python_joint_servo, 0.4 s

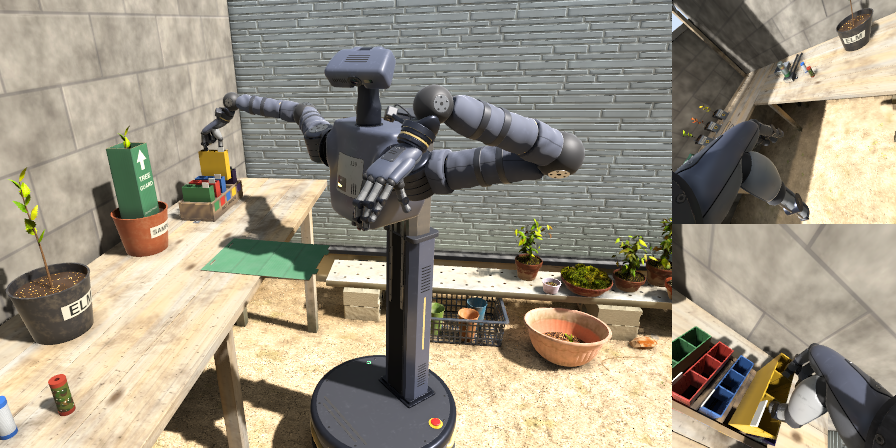R joints 75 114 -69 67 95 -63 -2, 245 -824 227, 0 2 -100, 72 -69 -1, 22, tips 15 20 124, 15 70 125, 7 45 63, -11 43 56, -22 41 51. L joints 63 119 -27 127 113 -76 21, 317 410 351, 0 0 -100, -100 0 0, 96, tips 15 12 123, 21 -106 124, 4 -106 125, -13 -107 122, -28 -104 102. Torso joints 687. Base. Camera 838 1084 688, -48 -79 -39, -84 54 -4
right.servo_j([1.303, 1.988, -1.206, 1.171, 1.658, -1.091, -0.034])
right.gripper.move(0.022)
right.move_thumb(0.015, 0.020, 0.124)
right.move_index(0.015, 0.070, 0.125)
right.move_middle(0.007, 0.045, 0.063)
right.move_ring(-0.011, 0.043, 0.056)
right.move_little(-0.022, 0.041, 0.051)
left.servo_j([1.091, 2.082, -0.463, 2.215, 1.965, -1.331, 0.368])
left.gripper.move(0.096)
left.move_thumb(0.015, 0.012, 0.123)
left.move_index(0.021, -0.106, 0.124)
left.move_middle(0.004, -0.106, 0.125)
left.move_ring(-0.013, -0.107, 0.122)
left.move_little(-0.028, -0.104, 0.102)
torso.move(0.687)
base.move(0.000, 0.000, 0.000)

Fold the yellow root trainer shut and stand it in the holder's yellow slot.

right.servo_j([1.345, 2.000, -1.389, 1.209, 1.694, -0.949, -0.026])
right.gripper.move(0.008)
right.move_thumb(0.015, 0.028, 0.123)
right.move_index(0.016, 0.062, 0.124)
right.move_middle(0.007, 0.045, 0.064)
right.move_ring(-0.010, 0.043, 0.057)
